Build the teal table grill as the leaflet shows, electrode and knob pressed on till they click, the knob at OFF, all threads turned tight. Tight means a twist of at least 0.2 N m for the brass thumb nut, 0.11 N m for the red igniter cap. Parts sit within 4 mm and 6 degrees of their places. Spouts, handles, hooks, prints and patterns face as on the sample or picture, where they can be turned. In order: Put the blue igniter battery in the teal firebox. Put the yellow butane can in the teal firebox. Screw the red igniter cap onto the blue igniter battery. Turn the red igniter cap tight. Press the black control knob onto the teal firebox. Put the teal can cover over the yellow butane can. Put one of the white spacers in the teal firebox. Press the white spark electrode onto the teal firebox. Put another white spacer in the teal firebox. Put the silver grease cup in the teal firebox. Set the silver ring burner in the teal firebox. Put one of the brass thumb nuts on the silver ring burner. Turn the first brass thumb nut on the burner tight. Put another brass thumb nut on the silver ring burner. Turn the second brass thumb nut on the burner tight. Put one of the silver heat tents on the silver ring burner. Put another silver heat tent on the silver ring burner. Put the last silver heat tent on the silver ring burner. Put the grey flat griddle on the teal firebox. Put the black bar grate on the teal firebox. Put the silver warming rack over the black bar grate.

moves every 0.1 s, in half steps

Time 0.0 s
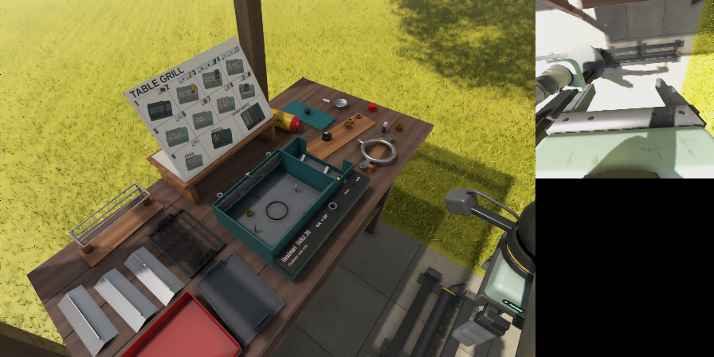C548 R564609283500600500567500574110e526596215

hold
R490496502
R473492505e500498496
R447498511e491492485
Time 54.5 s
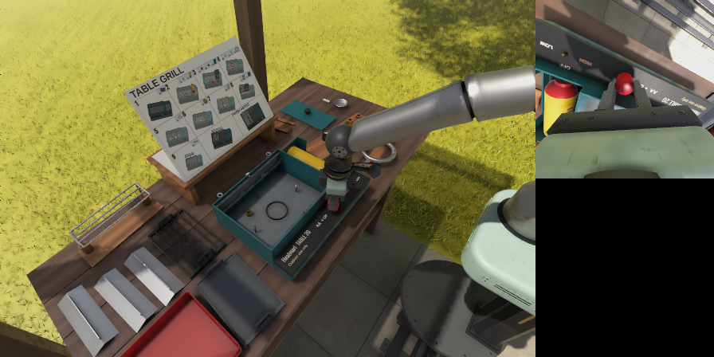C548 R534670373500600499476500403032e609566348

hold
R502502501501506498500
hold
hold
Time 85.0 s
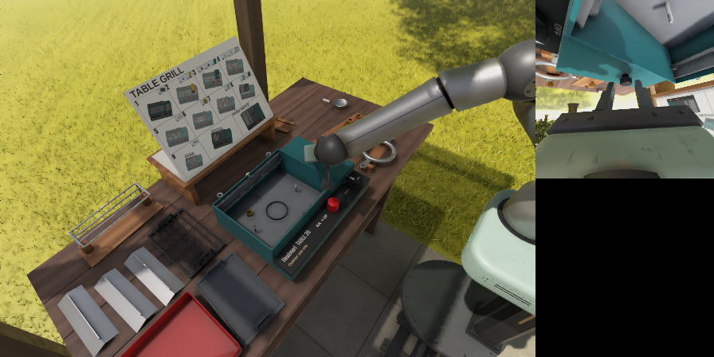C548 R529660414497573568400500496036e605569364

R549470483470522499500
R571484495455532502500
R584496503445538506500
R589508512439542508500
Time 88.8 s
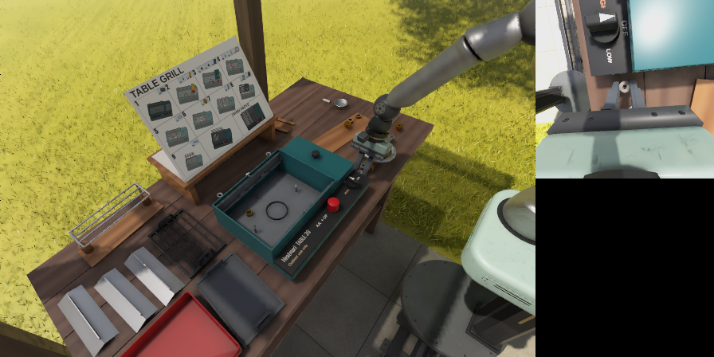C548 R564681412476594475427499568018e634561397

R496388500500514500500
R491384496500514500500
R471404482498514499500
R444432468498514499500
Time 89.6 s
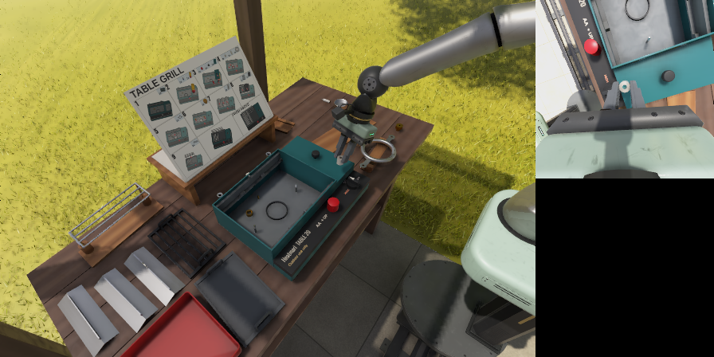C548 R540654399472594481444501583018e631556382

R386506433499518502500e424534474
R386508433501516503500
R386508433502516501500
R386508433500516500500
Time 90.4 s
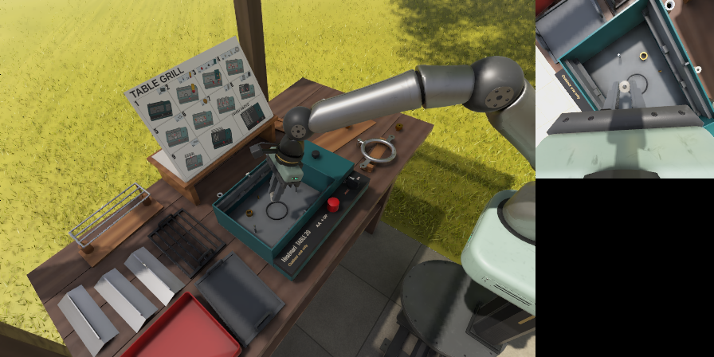C548 R489657370469594487465501594018e595581369

R424536455502508501500
R449552468
R472556485499502502500
R490550493
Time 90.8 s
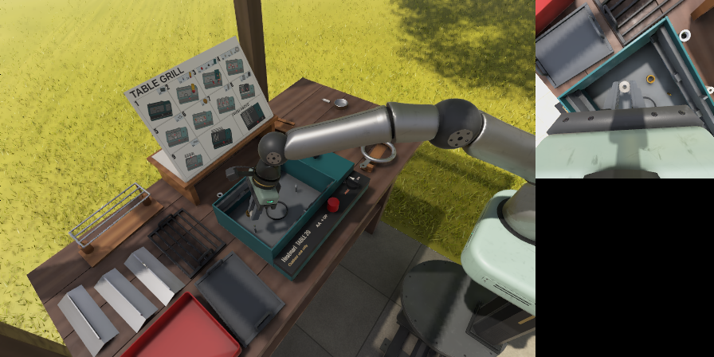C548 R477667363468594489468500595018e585597364

R499536497
R501526498
R500514500
hold
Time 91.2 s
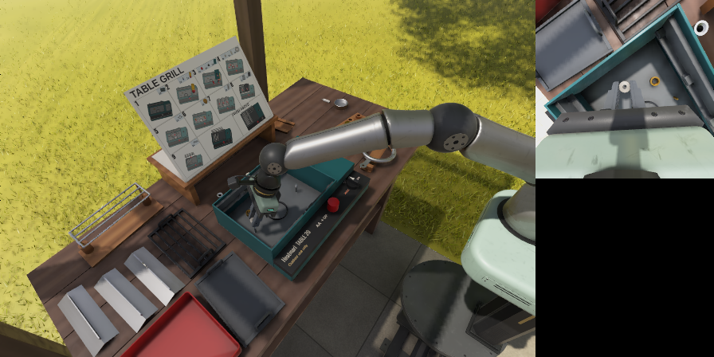C548 R477673362468594489468500595018e584598364

hold
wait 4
R500502500
R500506500
R501512498
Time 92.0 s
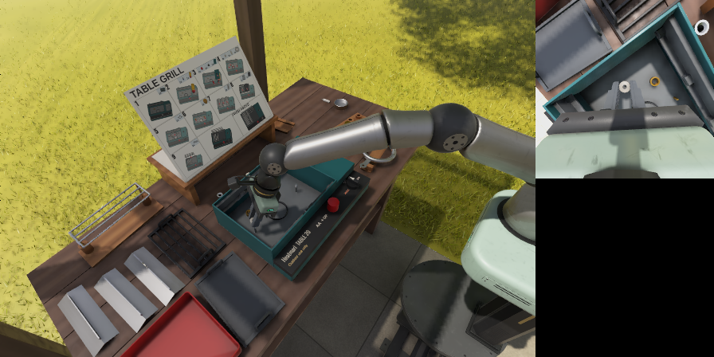C548 R477674362468594489468500595018e584599364

R499512497
R499512497
R500510500
R502510501
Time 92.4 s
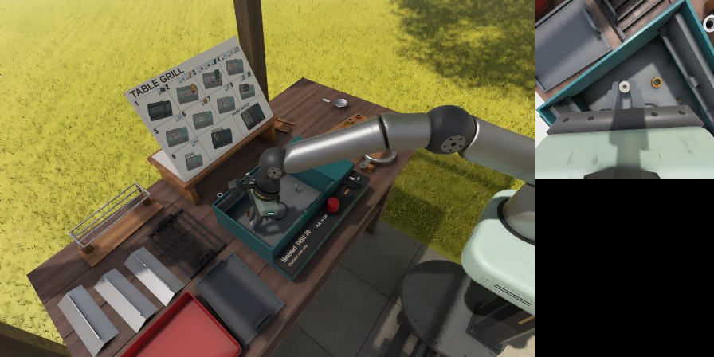C548 R476677362468594489468500595018e583600364

R502512501
R500512500
R498510499
R500510500
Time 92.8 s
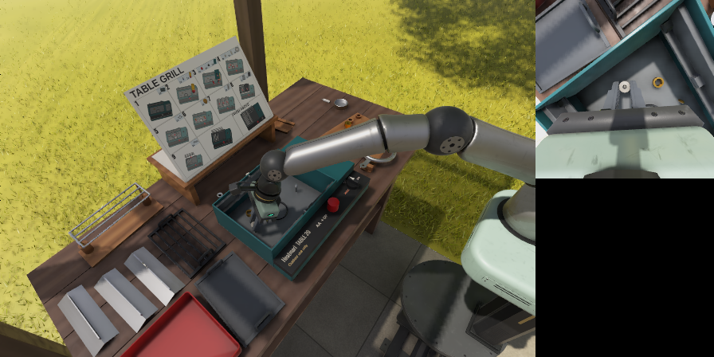C548 R476679362468594489468500595018e583601364

R500512500
R500512500
R500512500
R500512500
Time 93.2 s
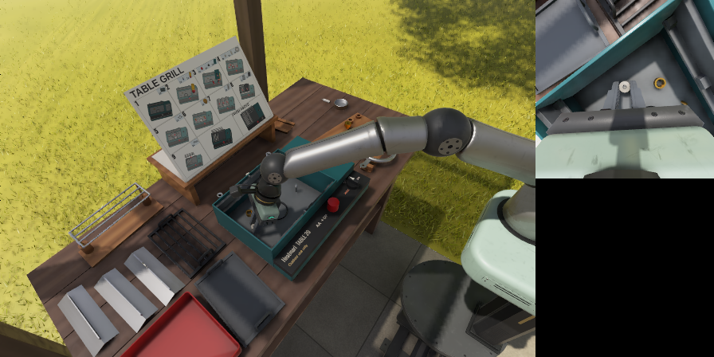C548 R477682362468594489468500595018e582601364

R500512500
R500510500
R500510500
hold
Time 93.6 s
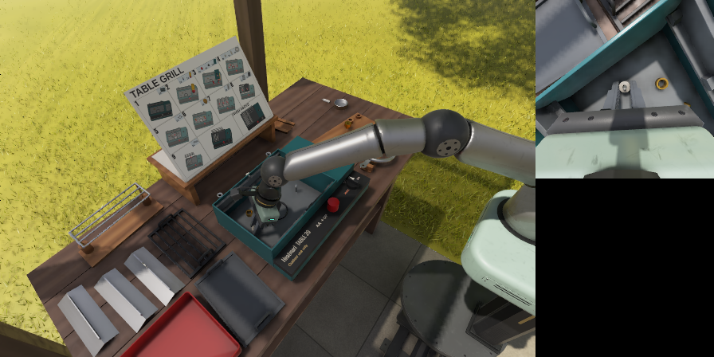C548 R477684362468594489468500595018e582603365

R500502500
R500502500
hold
R500502500500500500510
hold
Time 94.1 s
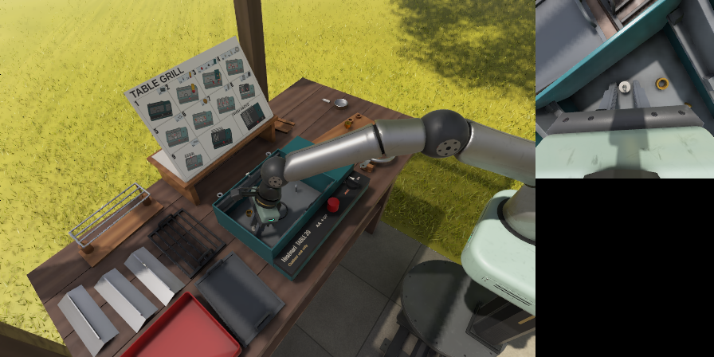C548 R477684362468594489468500595028e582602365

hold
R504486502
R509466504
R513438510500504500500
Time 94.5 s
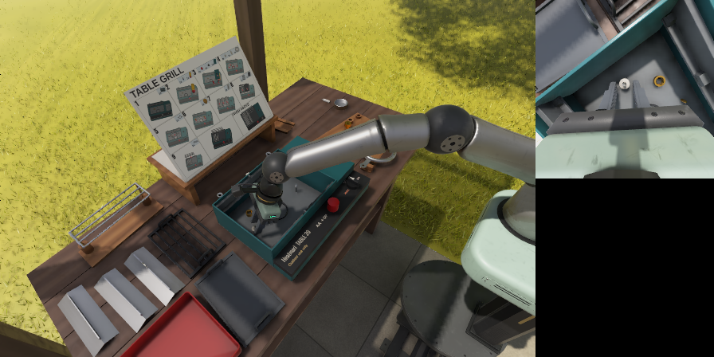C548 R478680363468594489469500595028e583600365

R514418517499510502500
R524406539498516504500
R536406567498520504500
R546426591500522504500
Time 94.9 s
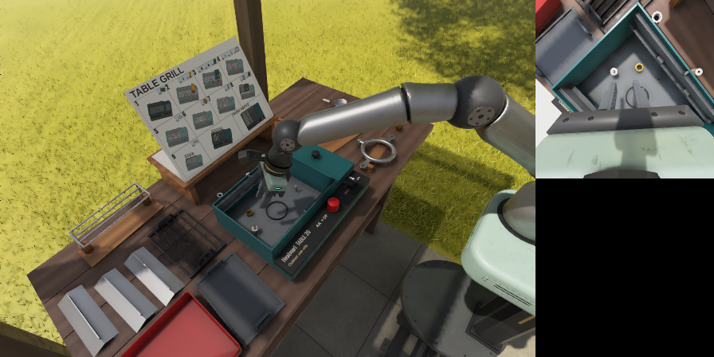C548 R484660374463593493481500598028e591586367

R553454610500522504500
R554482619499522506500
R554498623499522506500e541462536
R557504622500522504500
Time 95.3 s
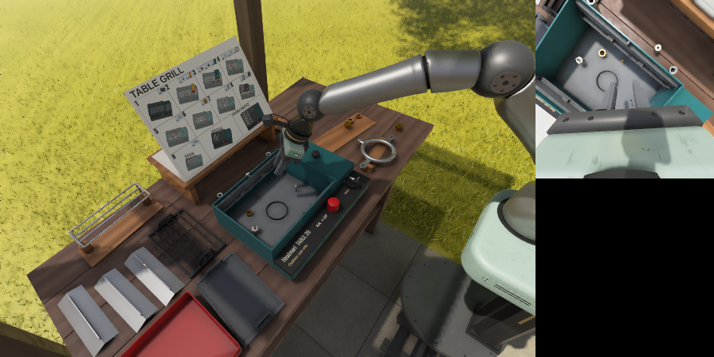C548 R497656400459591499498500600028e602574375

R557506622500524504500
R556508624499524506500
R556508624499522506500
R556508624502522505500
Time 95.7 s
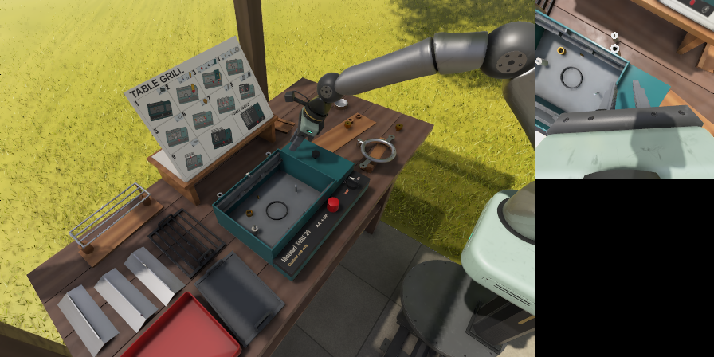C548 R510658427455589507516500599028e610570384

R556506624502522505500
R557506622502522505500
R558508625502522505500
R557508622502522505500
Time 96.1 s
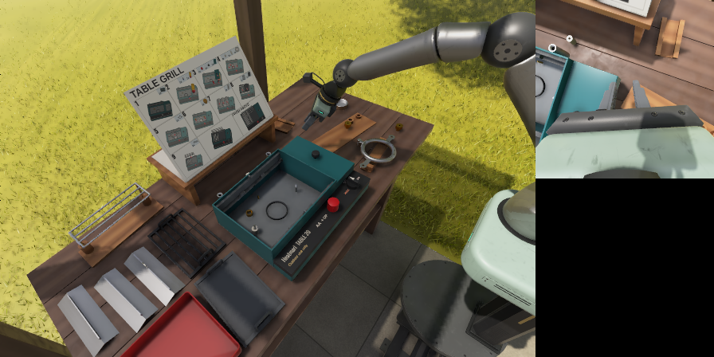C548 R523659453453587516532500595028e616570394

R556508624502522505500
R556508624503520503500
R556508624503520503500
R558506623502520505500
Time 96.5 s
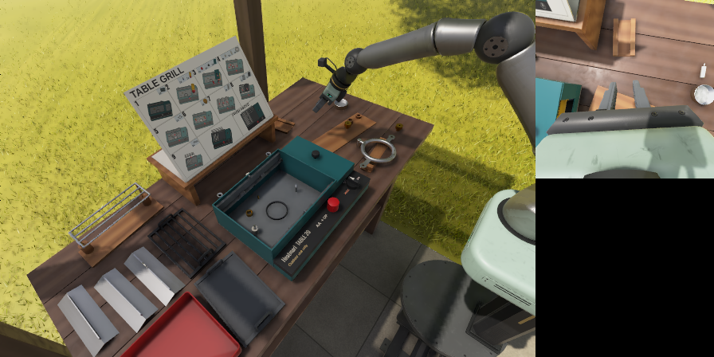C548 R536661481454585525547500588028e620574405

R558506623502520505500
R556508624503518503500e508536550
R556510624503516503500
R553518621503516503500
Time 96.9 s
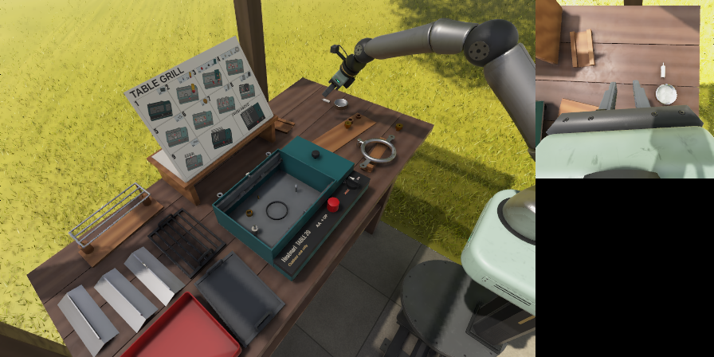C548 R550663508455583532558500581028e623581417

R550532622503516503500
R535554608503512503500
R524572592503508503500
R507578567502506501500
